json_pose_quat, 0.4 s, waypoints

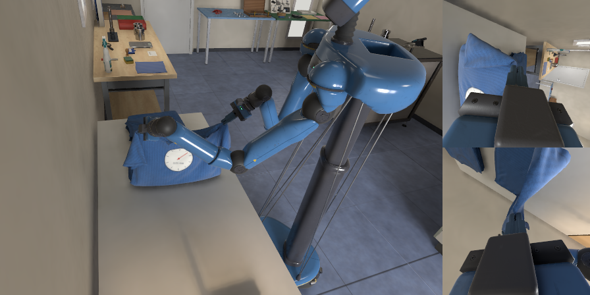R 423 7 366, 68 14 -72, -69 48 -55, 2. L 752 199 364, 67 -50 -55, 19 -60 78, 3. Base. Camera 300 1136 1061, 9 -80 -60, -98 -18 10
{"right": {"position": [0.423, 0.007, 0.366], "rotation": [0.350, -0.495, 0.785, -0.131], "gripper": 0.002}, "left": {"position": [0.752, 0.199, 0.364], "rotation": [0.377, 0.845, 0.244, 0.290], "gripper": 0.003}, "base": [0.000, 0.000, 0.000]}

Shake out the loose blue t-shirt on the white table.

{"right": {"position": [0.417, 0.015, 0.357], "rotation": [0.340, -0.500, 0.790, -0.100], "gripper": 0.001}, "left": {"position": [0.746, 0.208, 0.354], "rotation": [0.376, 0.846, 0.244, 0.289], "gripper": 0.000}, "base": [0.000, 0.000, -0.001]}
